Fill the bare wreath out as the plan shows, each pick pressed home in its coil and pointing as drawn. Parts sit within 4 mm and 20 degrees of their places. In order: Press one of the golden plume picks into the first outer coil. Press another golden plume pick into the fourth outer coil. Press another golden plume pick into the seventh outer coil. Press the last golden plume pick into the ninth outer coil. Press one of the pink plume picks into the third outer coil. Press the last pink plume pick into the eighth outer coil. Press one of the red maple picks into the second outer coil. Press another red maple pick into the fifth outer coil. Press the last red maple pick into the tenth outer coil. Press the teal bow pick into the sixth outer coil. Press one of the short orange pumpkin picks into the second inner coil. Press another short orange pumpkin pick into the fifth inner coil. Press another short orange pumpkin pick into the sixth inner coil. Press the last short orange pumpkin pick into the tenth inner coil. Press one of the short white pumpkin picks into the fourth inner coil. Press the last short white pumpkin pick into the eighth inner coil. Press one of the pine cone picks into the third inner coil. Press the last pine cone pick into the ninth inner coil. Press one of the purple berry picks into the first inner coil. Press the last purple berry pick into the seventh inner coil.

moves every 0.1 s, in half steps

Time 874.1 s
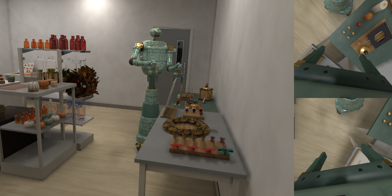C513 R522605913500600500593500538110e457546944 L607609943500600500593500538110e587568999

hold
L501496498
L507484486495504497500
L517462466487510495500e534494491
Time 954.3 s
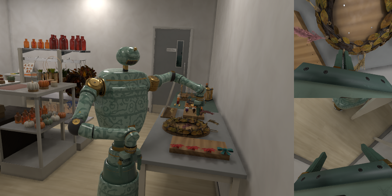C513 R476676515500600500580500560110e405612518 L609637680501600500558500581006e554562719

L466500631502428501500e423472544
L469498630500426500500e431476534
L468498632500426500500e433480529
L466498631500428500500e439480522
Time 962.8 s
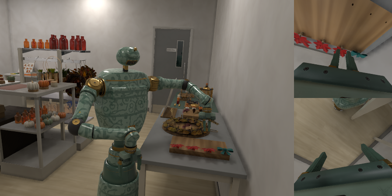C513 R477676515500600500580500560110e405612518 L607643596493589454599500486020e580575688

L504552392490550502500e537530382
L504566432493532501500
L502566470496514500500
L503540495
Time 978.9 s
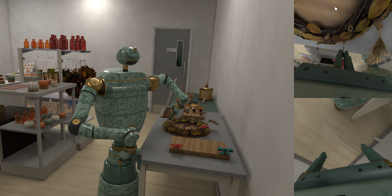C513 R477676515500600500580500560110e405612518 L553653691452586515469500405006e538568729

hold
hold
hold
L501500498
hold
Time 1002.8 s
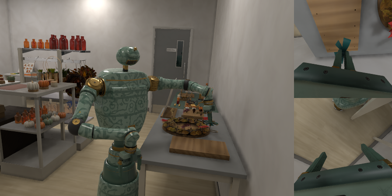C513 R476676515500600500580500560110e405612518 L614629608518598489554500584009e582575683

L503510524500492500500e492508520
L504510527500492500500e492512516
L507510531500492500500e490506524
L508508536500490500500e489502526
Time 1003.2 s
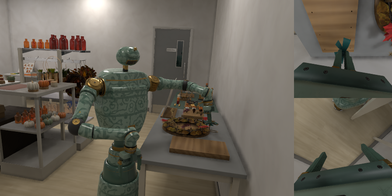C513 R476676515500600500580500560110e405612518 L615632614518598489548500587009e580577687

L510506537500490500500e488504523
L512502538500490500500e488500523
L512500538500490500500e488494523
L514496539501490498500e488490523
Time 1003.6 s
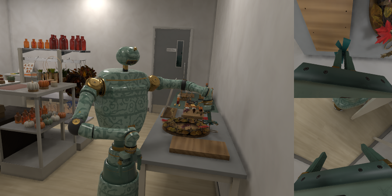C513 R476676515500600500580500560110e405612518 L618632622519598491542501591009e578576692

L513492536501492498500e489482521
L515488532500494500500e491476518
L513484527500494500500e495476513
L513482523e495480509
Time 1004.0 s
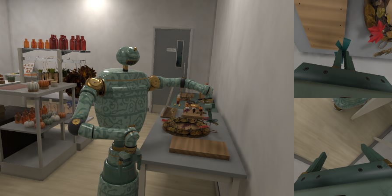C513 R476676515500600500580500560110e405612518 L621629628520598492537500593009e576572696

L512480515e497486505
L510482507e500496500
L506482501e502504496
L504484493500504500500
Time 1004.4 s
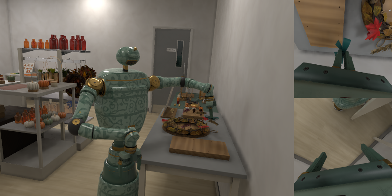C513 R476676515500600500580500560110e405612518 L623626629520598492538500593009e575571696

L502482483500506500500
L500484473500508500500e508588471
L496488469500510500500
L493498469502508501500
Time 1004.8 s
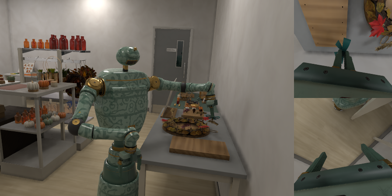C513 R476676515500600500580500560110e405612518 L622623623519598490544500590009e577582692

L490498463500510500500
L485500459500510500500e509528466
L483504460500510500500
L483506460500510500500e507518470
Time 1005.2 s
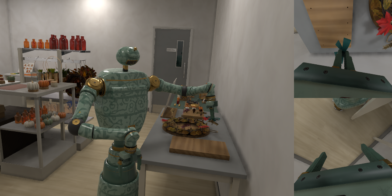C513 R476676515500600500580500560110e405612518 L620623615518598490550500587009e579589684

L481508463500510500500e507512474
L482508466500510500500
L482510470500508500500
L484508474498506499500
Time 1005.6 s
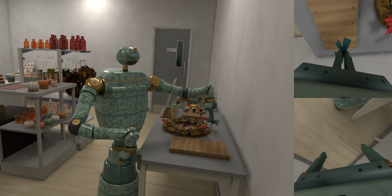C513 R476676515500600500580500560110e405612518 L616625608517598489555500583009e580592679

L484508478498506499500
L488506485
L492504489500502500500
hold
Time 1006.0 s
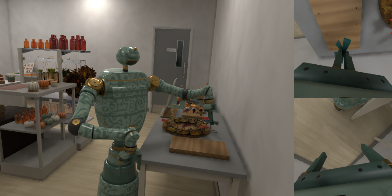C513 R476676515500600500580500560110e405612518 L614627605518598488557500582009e580594677

L498500499
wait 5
L498500499
hold
hold
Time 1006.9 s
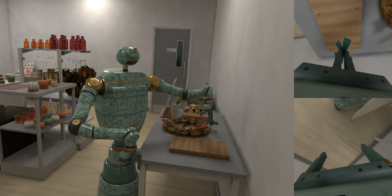C513 R476676515500600500580500560110e405612518 L614627605518598488557500582009e580594676

L498498499
hold
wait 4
Le497514492
Le495524488
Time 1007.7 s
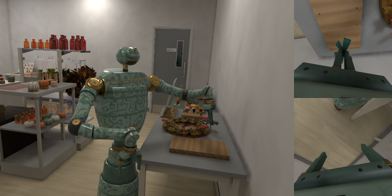C513 R476676515500600500580500560110e405612518 L614627604517598488557500582009e580595676

L496500507500502500500e493522496
L481500537500512500500e487502538
L466500566500522500500e480478582
L460498578500526500500e472472594
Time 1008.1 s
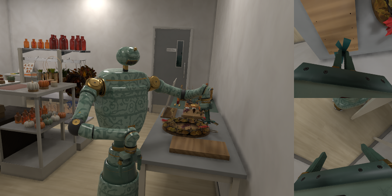C513 R477676515500600500580500560110e405612518 L609627613517598486566500576009e577596683

L459498575501526503500e465488581
L460498574501524503500e456512567
L451500585502530501500e440544564
L443500606502536501500e419562566
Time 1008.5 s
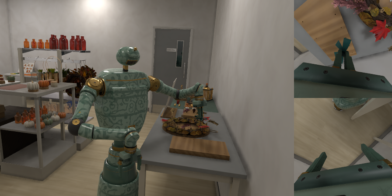C513 R476676515500600500580500560110e405612518 L600627630513598482580500560009e567600699

L436500624502540501500e400564567
L431500633502542501500e385540578
L431502633504542500500e383508583
L431500633504544500500e377488581
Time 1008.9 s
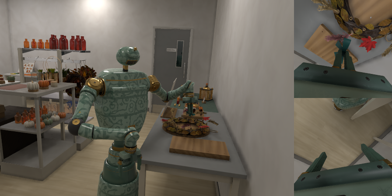C513 R476676515500600500580500560110e405612518 L586627657508598480594499535009e544609714

L429498632502544501500e370482568
L429500632501544503500e367482553
L429500632502544501500e371480537
L429500632502544501500e376474526
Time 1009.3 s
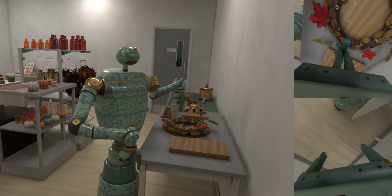C513 R476676515500600500580500560110e405612518 L572627684502598479600499504009e517606725

L430506631502544501500e383472516
L431514633502544501500e393474506
L437536623502540501500e409488493
L443568606502534501500e426518478
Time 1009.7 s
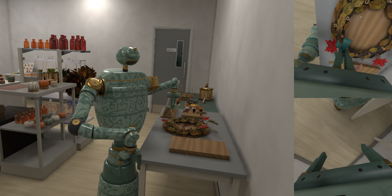C513 R476676515500600500580500560110e405612518 L558632710495598480597499474009e495602726

L458590577502524501500e452544466
L477590540500514500500
L490566515
L496534503
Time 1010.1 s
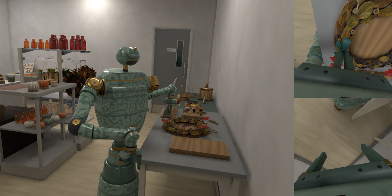C513 R476676515500600500580500560110e405612518 L554648718494598480594499466009e488612719

hold
hold
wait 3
L502500501
L503500504
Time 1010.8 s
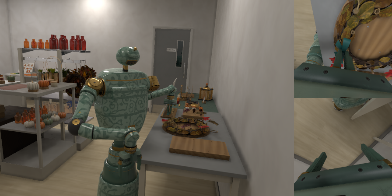C513 R476676515500600500580500560110e405612518 L554648718494598480594499466009e488613719

hold
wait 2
L497500501
L493502501
L490502502
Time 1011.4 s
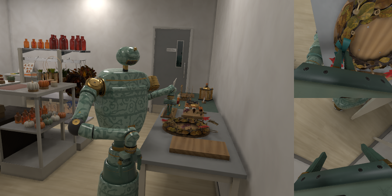C513 R476676515500600500580500560110e405612518 L554648718494598480594499466009e488613718

L487502503
L487504503
L489504503
L489504503
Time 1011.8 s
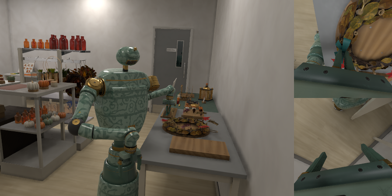C513 R476676515500600500580500560110e405612518 L552649718494598480594499466009e486614717

L489504503
L489504503
L495506502
L497510501
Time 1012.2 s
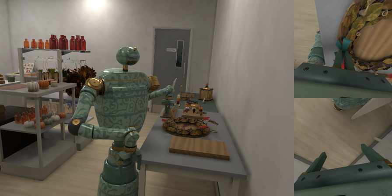C513 R476676515500600500580500560110e405612518 L550650719494598480594499466009e484615716

L500512500
L500512500e501502498
L500512500
L498512499
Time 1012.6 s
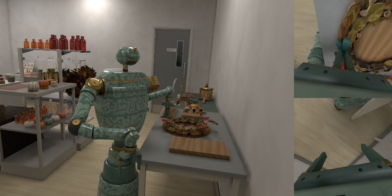C513 R476676515500600500580500560110e405612518 L550653719494598481594499466009e484616715

L499512497
L500512500499502502500
L500512500e500500500
L500512500500500500500
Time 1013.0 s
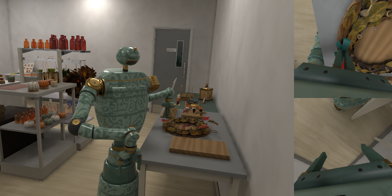C513 R476676515500600500580500560110e405612518 L550655719493598480594500465009e485617714

L498510499
L500510500
L500512500e499504497
L500512500e498502499
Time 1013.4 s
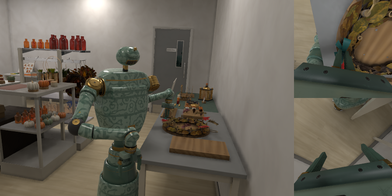C513 R476676515500600500580500560110e405612518 L550658719493598480594500466009e484618713

L500512500e499502497
L498516499
L498520499
L502502501
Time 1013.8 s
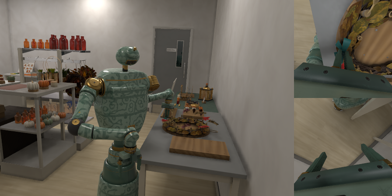C513 R476676515500600500580500560110e405612518 L550658719494598481594499465009e484618713

L500500500
hold
hold
hold
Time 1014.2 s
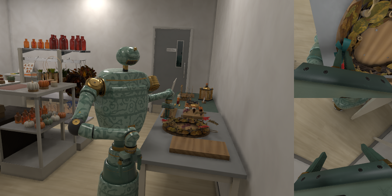C513 R476676515500600500580500560110e405612518 L550658719493598480594500466009e484617714

hold
L498496499
L498492499
hold
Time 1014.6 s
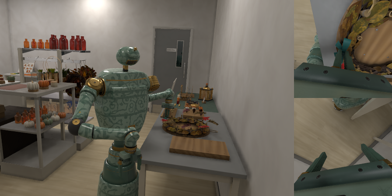C513 R476676515500600500580500560110e405612518 L550657719493598480594500466009e484617714

L499494502
hold
hold
L500498500500500500523
hold
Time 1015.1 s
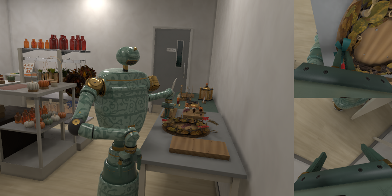C513 R476676515500600500580500560110e405612518 L550657719493598480594500465026e484616715

hold
hold
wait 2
L502470505
L507440508
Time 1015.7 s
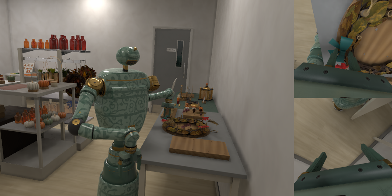C513 R476676515500600500580500560110e405612518 L550655719493598480594500466032e484614716

L514410491503500499500e508424549
L524398463504500497500e517416549
L538404434506500497500e536418548
L549420415508500497540e560442540
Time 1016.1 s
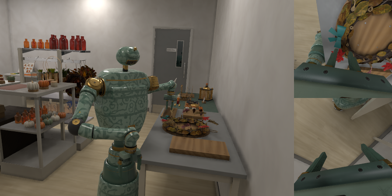C513 R476676515500600500580500560110e405612518 L555635713494599484594500465032e487597727

L555438402508500497540e585458532
R500498500 L560452396509500496537e604468525
L563464391509500496500e623478514
L563472386509500496500e640486500
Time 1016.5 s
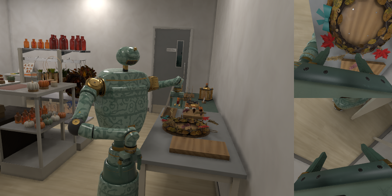C513 R476676515500600500580500560110e405612518 L567625692497600491594500465080e508590732

L563480386509500496500e652496480
L563486391510500494500e648498466
L554490409509500496500e627494460
L539494433506500497500e592498462
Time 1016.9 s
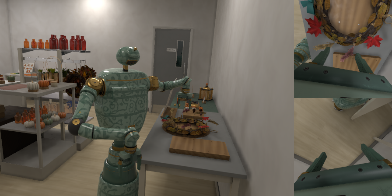C513 R477676515500600500580500560110e405612518 L579621670499600499594501465080e538588726

L521496464
hold
hold
hold
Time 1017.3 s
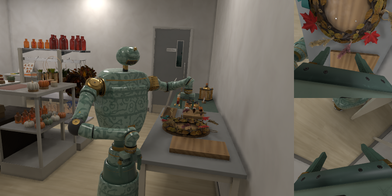C513 R476676515500600500580500560110e405612518 L582621665500600500594500465080e544588723

R500468500
R500432500
R497398501
R494380503
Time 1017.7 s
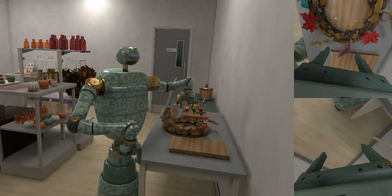C513 R476664515500600500580500560110e404606515 L582621665500600500594500465080e544588723

R493370505
R493368505
R492366507
R488366510
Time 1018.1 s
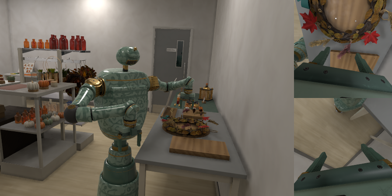C513 R475637516500600500580500559110e403589509 L582621665500600500594500465080e544588723

R483366511e497412485
R480366512e496412491
R478368516e488408496
R474370520e487406503
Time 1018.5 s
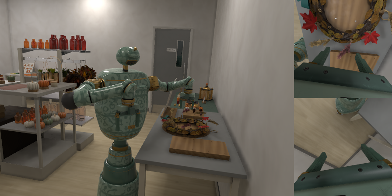C513 R472609519500600500580500559110e402571507 L582621665500600500594500465080e544588724

R464376526
R457386532
R454416532e459422522
R458448530
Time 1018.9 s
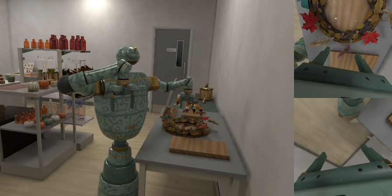C513 R464587524500600500581500559110e396553510 L582621665500600500594500465080e544588723

R472476519
hold
hold
R501500498500500500500
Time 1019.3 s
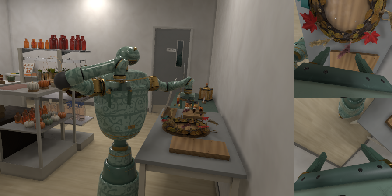C513 R460584527500600500581500559110e393550511 L582621665500600500594500465080e544588723

R500500500
hold
R499498502 L500498500
R499488502e491474509 L500490500e499474506
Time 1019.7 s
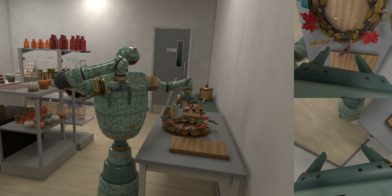C513 R460584527500600500581500559110e393550511 L582621665500600500594500465080e544588724

R499474502e486442518 L499474502e496442512
R498456504e484422523 L499458502e499430511
R496446503e486418522 L499446502499500497500e503438506
R500444500e489424521 L498444499e503448504
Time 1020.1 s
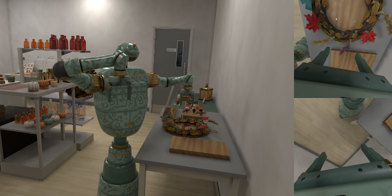C513 R460576527500600500580500559110e390536515 L582613666500600500594499465080e544576725

R501448498e493430519 L500448500e504452502
R500456500e494440515 L500456500e504458500
R500460500e495444513 L500460500e504460500
R501468498e496448512 L498468499e504464500
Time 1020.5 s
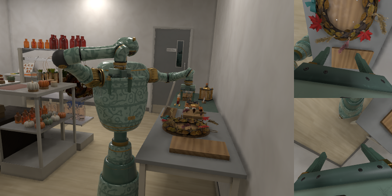C513 R460566527500600500580500559110e389522519 L582603665501600500594499465080e545566726

R501484498e496462507 L500484500e502476501
Le501490498
hold
hold
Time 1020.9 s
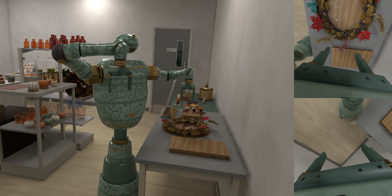C513 R460564527500600500580500559110e388517520 L582601665501600500594499465080e545563726

hold
hold
B498502505
B494505514
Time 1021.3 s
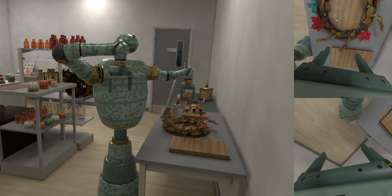C513 R461564527500600500580500560110e389517520 L581601667501600500594499466080e545563727

B488509526
R501496507 L500500504499500502500 B483512538
B478516548
B473519558
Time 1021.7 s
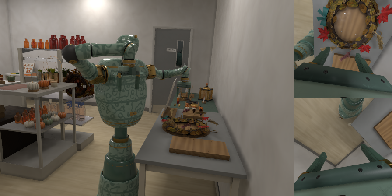C513 R473564538500600500572500569110e400517522 L576601691500600500597500478080e535563744

B469521566
B466523573
B464524577
B463525580
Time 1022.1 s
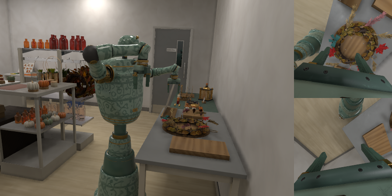C513 R491564563500600500556500583110e423517531 L559601734500600500600500499080e508563775

B462526581
B462526581
B464524577
B467522572
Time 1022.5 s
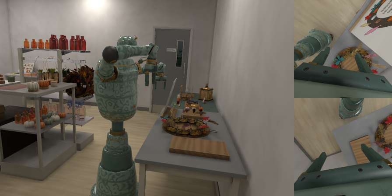C513 R504564592500600500536500593110e445517545 L531601775500600499598500522080e472563803

B469521566
B473519558
B478516548
B483513538
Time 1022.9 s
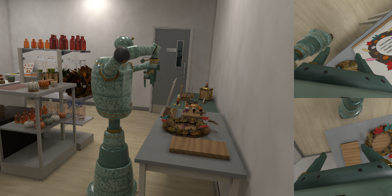C513 R508564614500600500520500598110e459517559 L506601799501600499593500537080e441563818

B488509527
B494505515
B499502505
B503504503
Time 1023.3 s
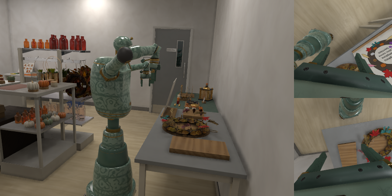C513 R510564619500600500516500599110e463517564 L500601803501600500591500541080e431563821

B507509507
B511514513
B514519517
B517524521
